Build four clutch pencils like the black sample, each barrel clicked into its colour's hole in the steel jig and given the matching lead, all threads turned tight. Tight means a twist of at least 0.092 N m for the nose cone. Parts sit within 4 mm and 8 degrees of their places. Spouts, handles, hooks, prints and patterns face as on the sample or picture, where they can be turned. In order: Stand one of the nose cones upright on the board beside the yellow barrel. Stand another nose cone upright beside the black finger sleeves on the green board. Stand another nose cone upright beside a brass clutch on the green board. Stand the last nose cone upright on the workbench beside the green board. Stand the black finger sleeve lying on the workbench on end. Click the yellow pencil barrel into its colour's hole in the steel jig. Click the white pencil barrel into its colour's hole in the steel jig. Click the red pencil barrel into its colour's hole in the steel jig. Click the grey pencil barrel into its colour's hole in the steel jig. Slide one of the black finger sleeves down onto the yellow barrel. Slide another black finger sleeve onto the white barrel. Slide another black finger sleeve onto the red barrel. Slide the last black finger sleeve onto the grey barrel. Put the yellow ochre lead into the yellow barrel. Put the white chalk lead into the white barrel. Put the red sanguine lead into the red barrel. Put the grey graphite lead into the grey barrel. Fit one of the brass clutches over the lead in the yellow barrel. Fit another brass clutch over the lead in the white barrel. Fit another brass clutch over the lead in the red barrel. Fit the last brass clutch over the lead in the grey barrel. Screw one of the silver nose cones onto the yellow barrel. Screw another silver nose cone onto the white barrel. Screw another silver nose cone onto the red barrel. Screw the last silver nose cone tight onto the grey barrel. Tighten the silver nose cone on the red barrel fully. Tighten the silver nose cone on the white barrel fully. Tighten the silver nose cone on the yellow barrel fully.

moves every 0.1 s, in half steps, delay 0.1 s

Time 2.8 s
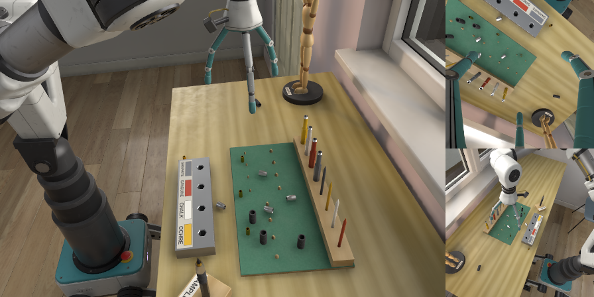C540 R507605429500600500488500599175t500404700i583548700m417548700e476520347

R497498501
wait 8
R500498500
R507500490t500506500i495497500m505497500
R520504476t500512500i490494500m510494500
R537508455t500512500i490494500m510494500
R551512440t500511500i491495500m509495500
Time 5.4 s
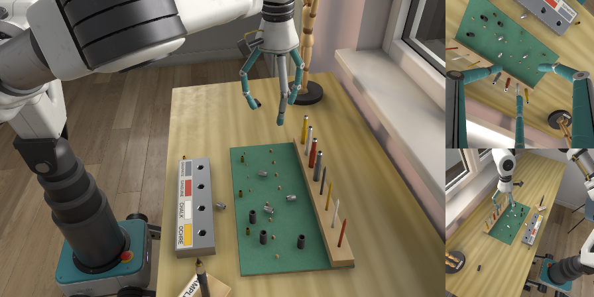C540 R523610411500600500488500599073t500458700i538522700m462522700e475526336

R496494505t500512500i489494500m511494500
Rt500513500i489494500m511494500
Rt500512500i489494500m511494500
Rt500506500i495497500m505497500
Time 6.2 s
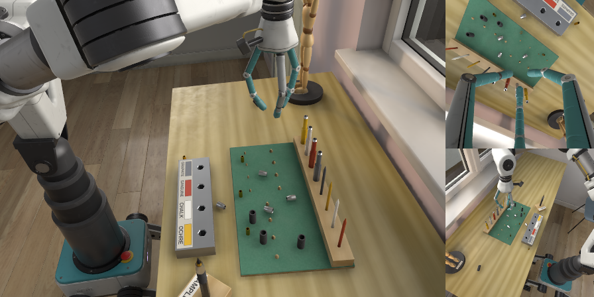C540 R523609411500600500488500599028t500481699i518510699m482510699e475526336

Rt500497501 B491511500
B481523500
B472535500
B467542500
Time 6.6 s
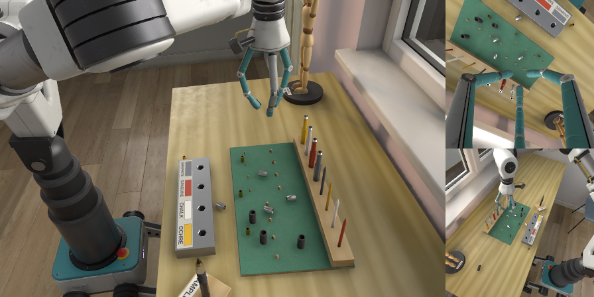C540 R515609417500600501488499599031t500477700i519511700m481511700e467526345

B467542500
B471537500
B478526500
B488513500
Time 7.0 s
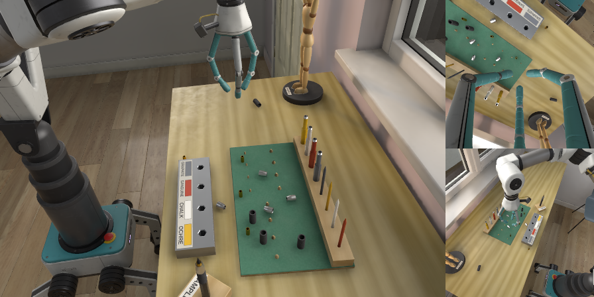C540 R500609435500600499488501599031t500477700i519511700m481511700e453526359

hold
hold
hold
hold
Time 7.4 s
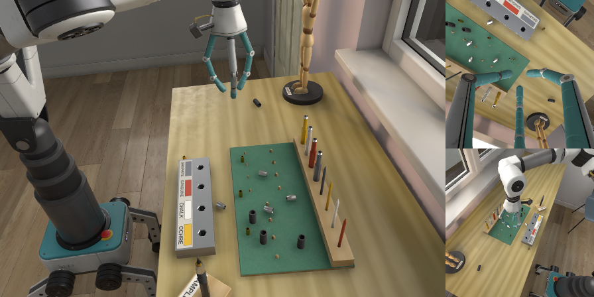C540 R500610433500600500488500599031t500477700i519511700m481511700e452527358

hold
hold
hold
hold
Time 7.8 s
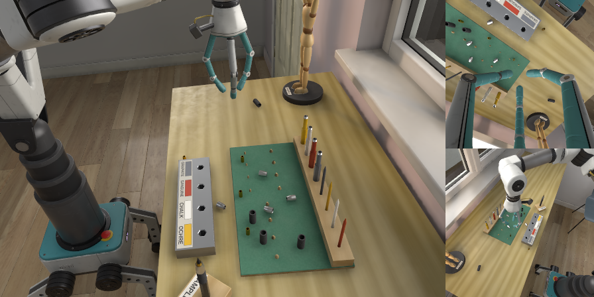C540 R499609434500600500488500599031t500477700i519511700m481511700e452526359

hold
R497498501
hold
hold
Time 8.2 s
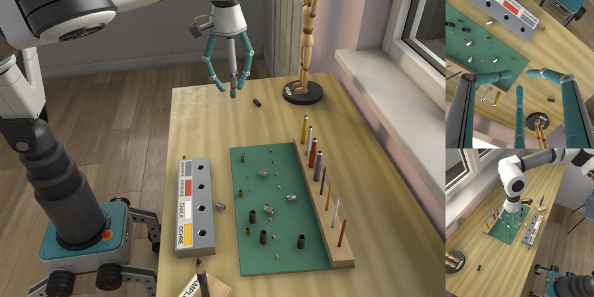C540 R499609434500600500488500599031t500477700i519511700m481511700e452526359

R505510494500488500500t500499500i501501500m499501500
R512522484500472500500
R525544470500450500500
R535560459500430500500
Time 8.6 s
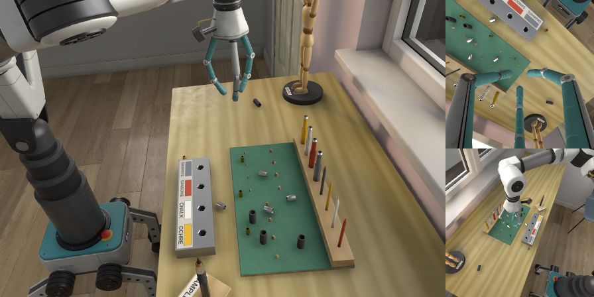C540 R501613432500600500475500597033t500477700i520512700m480511700e453529358

R544574450500414500500
R547584443499406497500
R548592441499404497500
R545600444499408497500e509560482
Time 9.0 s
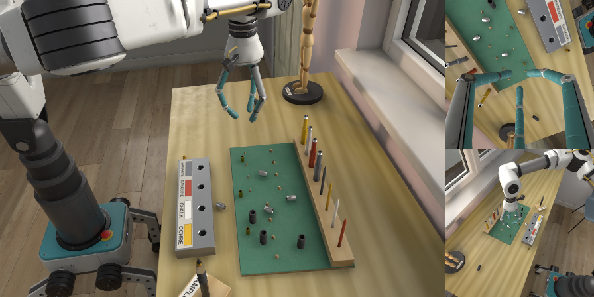C540 R509626423500600500432500573034t500477700i520512700m480511700e454539353

R541606451500416500500
R535610459498430499500
R525608470498446499500
R516598481501464498500
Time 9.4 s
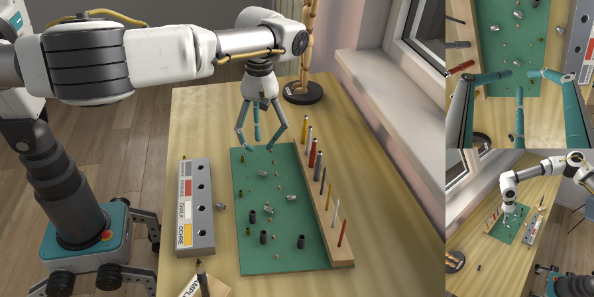C540 R516644415499600500408499538034t500477700i520512700m480511700e456549353

R507580490501478498500
R502558496
R500534500
hold
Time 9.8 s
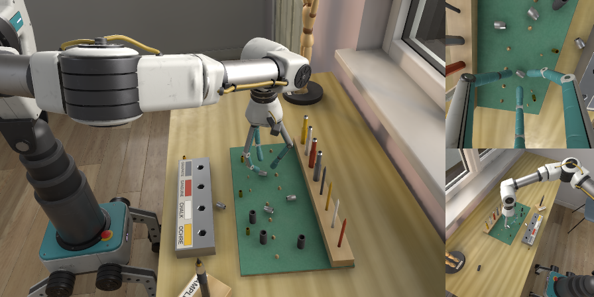C540 R517656414500600500404500529034t500477700i520512700m480511700e458555353

R497504501
hold
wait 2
R497498501t500503499i497499499m502499499
R497504501t500507498i492496498m508496498
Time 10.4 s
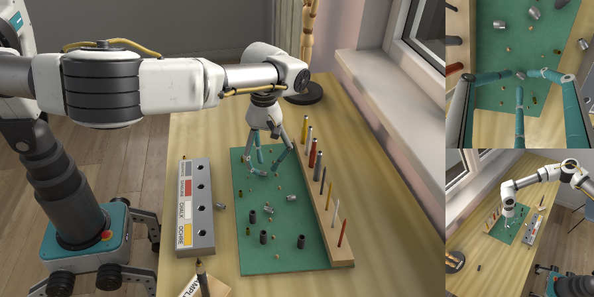C540 R517657414500600500404500529033t500477700i520512699m480511699e458555353

R496508503500498500500t500502500i498499500m502499500
R496512503t500504499i495497499m505497499
R496512503t500498501i503501501m497501501
R496512503498498499500
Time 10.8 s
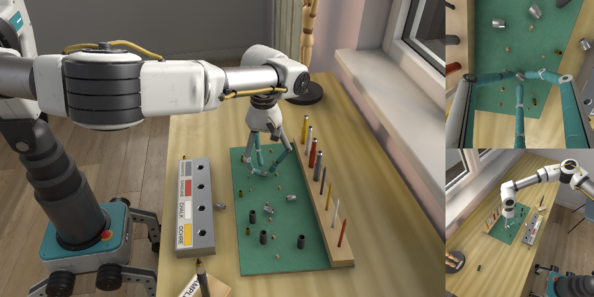C540 R517659414500600500404500528022t500482699i515509698m485509698e458556353

R496512503
R496512503500498500500
R497512501500498500500
R497512501
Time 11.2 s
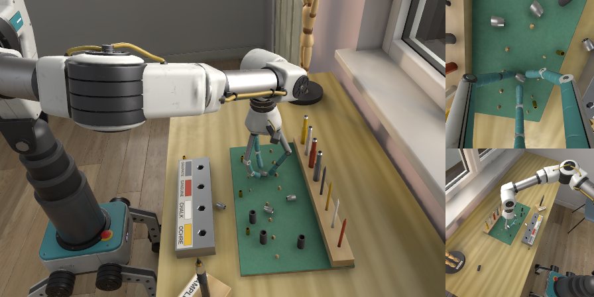C540 R516661414500600500404500527027t500480699i518510699m482510699e458558353

R499512502
R499512502
R499512502
R497498501
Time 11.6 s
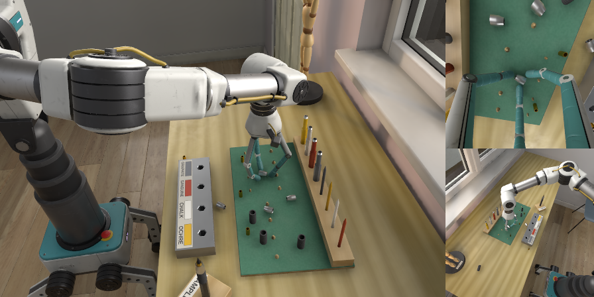C540 R517663414500600500404500527027t500480699i518510699m483510699e458559354

hold
hold
hold
hold
Rm500501501
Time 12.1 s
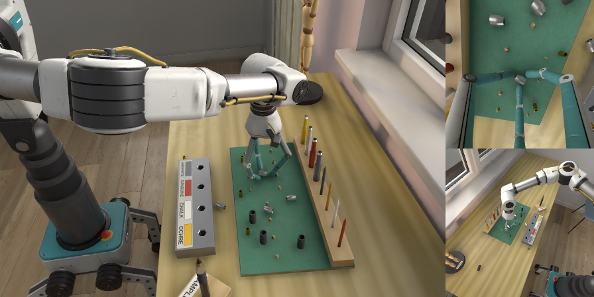C540 R517663414500600500404500527028t500480699i518510699m483510699e458559354

Rm500500501
R499496502500498500500t500505500i496498500m504498500
R499496502500496500500t500505500
Rt500505500i496498500m505498500
R498496504t500505500i496498500m504498500
Rt500505500i496498500m504498500
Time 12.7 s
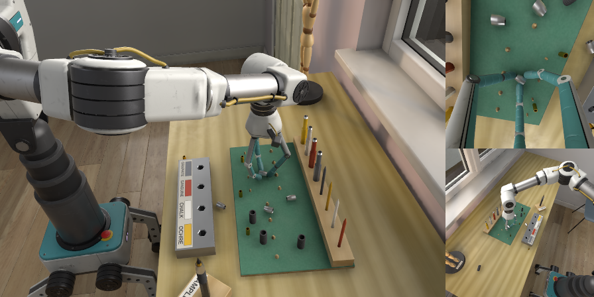C540 R517663414500600500403500525018t500486699i514508699m487508700e458559354

Rt500505500i500501500m501500500
Rt500502499i497498499m504498498
Rt500505497i491495496m510494496
R498494504499498497500i489493496
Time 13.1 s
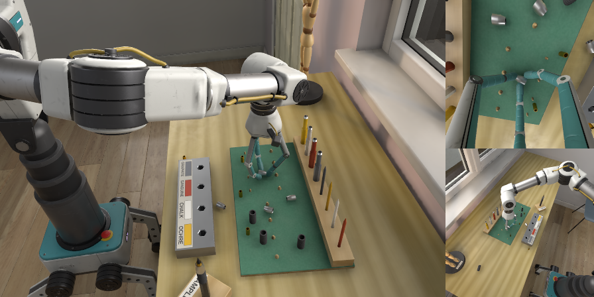C540 R517663414500600500403500525014t500489699i514507699m488507699e458559354

R499482506499498493500t500505498i489495496
R500472513498496486500i490496497m509496497
R502468523499494473500i490497497
R504474533498494463500m510497497
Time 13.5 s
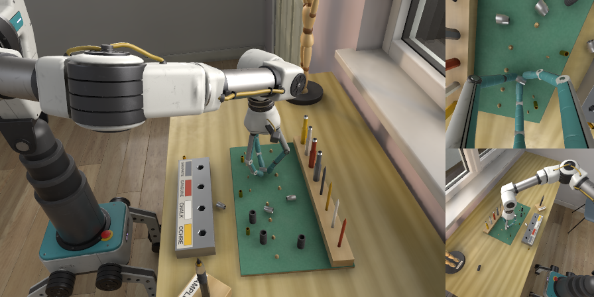C540 R518660416507600499403507523013t500489698i513506699m488506699e458556353

R508482539497492454500
R510488545495492451500
R509492546495490449500
R509496546494490448500
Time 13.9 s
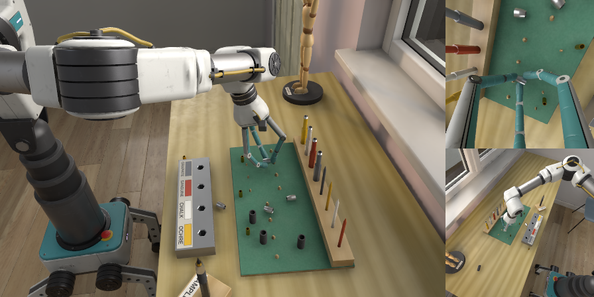C540 R521657422533594498407533519013t500489698i513507699m488507699e457550353

R509498546494490448500
R509502546494490448500e521494550
R511502547494492448500
R513504548492492447500
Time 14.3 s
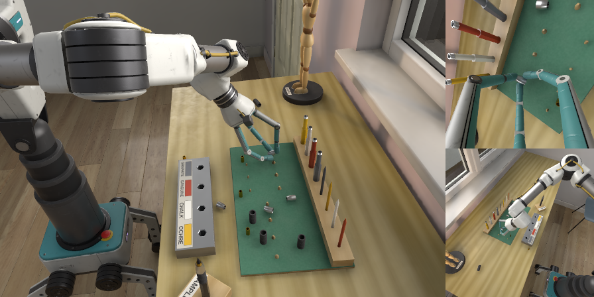C540 R525657429559581497420559512013t500490698i513507699m488507699e460548360

R513506546491492449500
R513510546491494449500
R514514544491494449500
R512518544492494452500e526562576
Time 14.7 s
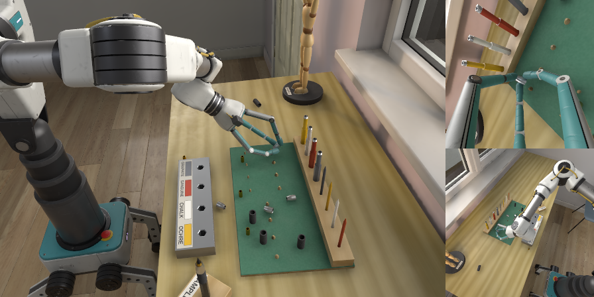C540 R529658436579561496439579506013t500490698i513507699m488507699e465555371

R510524536494496462500
R506524525495498473500t500503500i489497497m511497497
R502520514
R499514506
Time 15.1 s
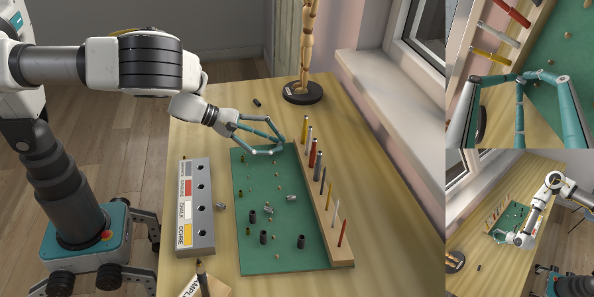C540 R531661441589546496454589502013t500489699i513507699m488507699e467563380

R499508502500500496500
hold
hold
Rt500501500i492499498m508498498
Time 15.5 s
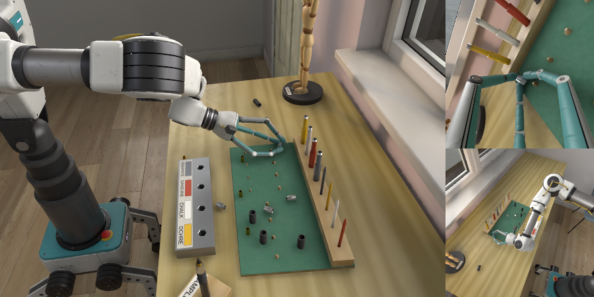C540 R531662441590544496456590502013t500489699i513507699m488507699e468565381

R497498501
Ri493499498m507499498
Rt500501500i497499499m503499499
Ri501500500m500500499
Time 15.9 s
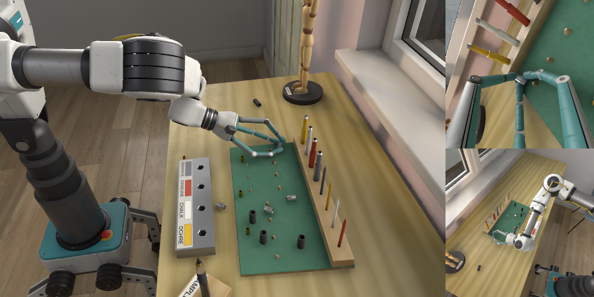C540 R531662441590544496456590502014t500488700i513507699m488507700e468565381

Rt500499500i501501500m499501500
R499496502t500498500i501501500m499501500
Rt500497499i502502500m498502500
Rt500496500i503503500m497503500
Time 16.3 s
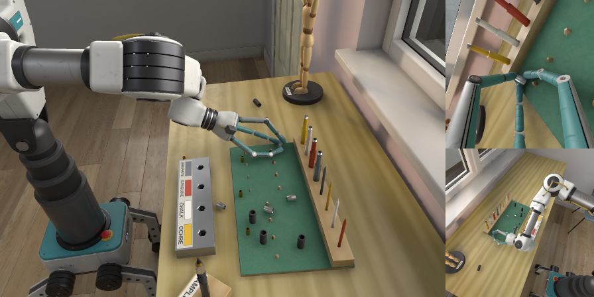C540 R531662441590544496456590502017t500486700i515507699m486507700e468565381

Rt500492500i508505500m493505500
Rt500493500i508506500m492505500
Rt500495500i508506500m493505500
Rt500498500i506506501m495504501
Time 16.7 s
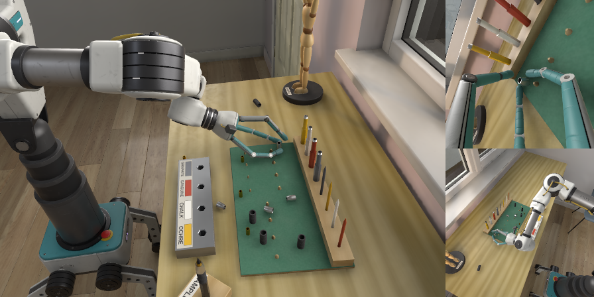C540 R531661441590544496456590502032t500478699i520510698m479511699e468565381

Ri505506501
R497500501
R497498501i504506502m498503501
Rt500499500
R498486499i500503501m501501500
R496468498499500502500
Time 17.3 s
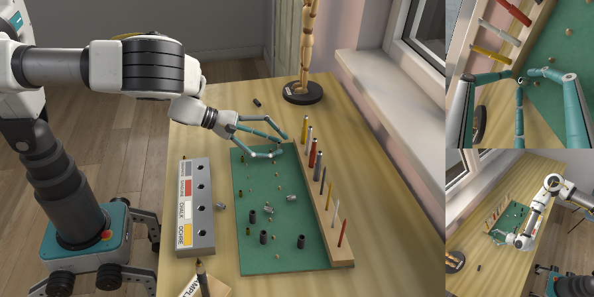C540 R531661441590544496456590502037t500477699i522512699m477513700e468564381

R500450482507504512500i499502501m502500500e489454457
R502440459518510526500i499499500m502499500e477434423
R505446438530518539500i498498500m501499500e464432390
R505458425536524546500e455444381
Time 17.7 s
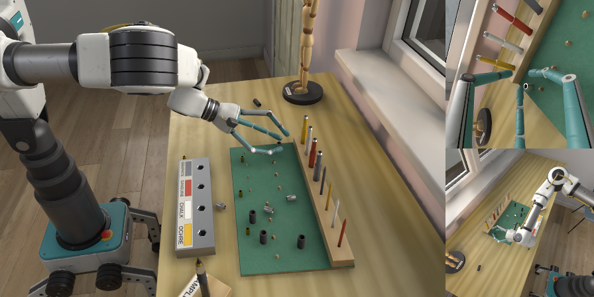C540 R531654435584555496446584511035t500477699i521513700m480512700e465555370

R507470421536528550500e452460391
R507478421535530552500e452474400
R509484420532532553500e456486415
R511486421531534552500e460498426
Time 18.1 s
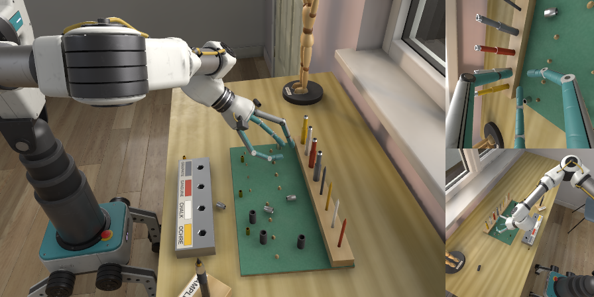C540 R531652422564577496429561536034t500477699i520512700m479512700e457550353

R511488421529536551500e468506442
R509492420524538551500
R509498420522540552500
R511500421519540553500
